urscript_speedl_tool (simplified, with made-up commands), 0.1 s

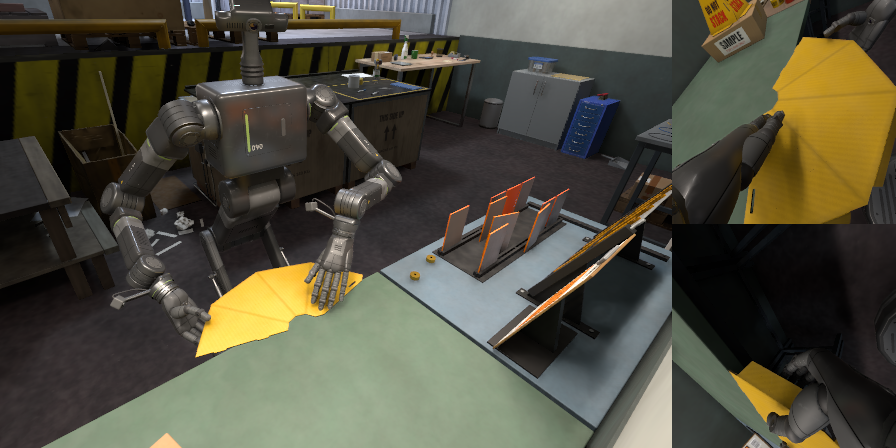R -282 677 606, 90 -15 -40, 8 98 -18, 46, tips 15 17 124, 21 78 125, 4 78 125, -12 78 122, -27 81 109. L -1 656 770, -8 98 18, 25 -16 96, 28, tips 55 -104 74, 27 -143 97, 4 -151 105, -18 -145 97, -40 -121 88. Base. Camera 1487, 2 53 85, 100 -3 0

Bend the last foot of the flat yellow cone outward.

right: speedl(in_tool([-0.013, -0.002, 0.047, 0.00, 0.00, 0.00]), a=5)
right: rq_move(131)
right: set_thumb([0.000, 0.000, 0.000])
right: set_index([0.000, 0.000, 0.000])
right: set_middle([0.000, 0.000, 0.000])
right: set_ring([0.000, 0.000, 0.000])
right: set_little([0.000, 0.000, 0.000])
left: speedl(in_tool([-0.003, -0.002, 0.010, 0.13, 0.04, -0.01]), a=5)
left: rq_move(219)
left: set_thumb([0.000, 0.000, 0.000])
left: set_index([0.000, 0.000, 0.000])
left: set_middle([0.000, 0.000, 0.000])
left: set_ring([0.000, 0.000, 0.000])
left: set_little([0.000, 0.000, 0.000])
set_base([0.000, 0.000, 0.00])
